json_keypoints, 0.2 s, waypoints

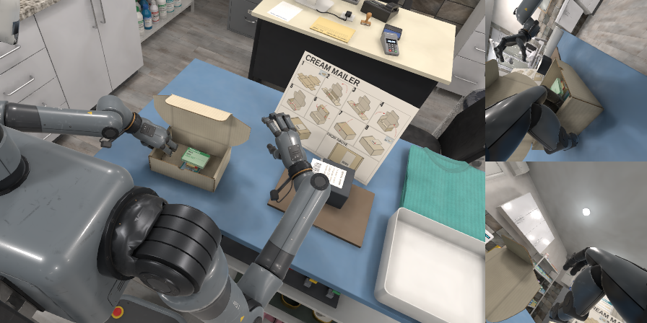R 576 -265 1078, 69 57 -44, 31 32 90, 70, tips 17 4 124, 27 90 125, 6 90 124, -16 90 121. L 530 63 899, 37 -5 -93, -3 100 -7, 35, tips 17 -21 124, 26 -72 125, 6 -72 125, -13 -40 66. Base. Camera -105 -315 1767, 62 10 -78, 31 -94 12
{"right": {"points": [492.9, -333.5, 1130.5, 562.0, -279.1, 1037.3, 589.5, -250.3, 1117.9], "thumb": [17.0, 3.6, 123.6], "index": [27.5, 89.8, 125.0], "middle": [5.6, 90.1, 124.3], "ring": [-16.5, 90.2, 121.4]}, "left": {"points": [485.5, 69.4, 1010.5, 529.5, 90.5, 897.5, 531.3, 36.0, 901.2], "thumb": [16.8, -21.1, 123.7], "index": [25.8, -72.1, 124.8], "middle": [5.6, -72.4, 124.6], "ring": [-13.1, -39.5, 65.7]}, "base": [0.0, 0.0, 0.000]}

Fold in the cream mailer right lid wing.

{"right": {"points": [526.8, -301.2, 1119.2, 598.6, -255.5, 1023.4, 633.4, -232.0, 1103.0], "thumb": [17.1, 4.2, 123.6], "index": [27.2, 90.1, 124.9], "middle": [5.6, 90.4, 124.3], "ring": [-16.2, 90.5, 121.4]}, "left": {"points": [488.8, 68.4, 995.8, 529.0, 90.8, 881.7, 530.8, 36.2, 884.7], "thumb": [16.7, -20.6, 123.1], "index": [25.4, -71.6, 124.8], "middle": [5.6, -72.3, 124.7], "ring": [-13.0, -42.2, 76.3]}}
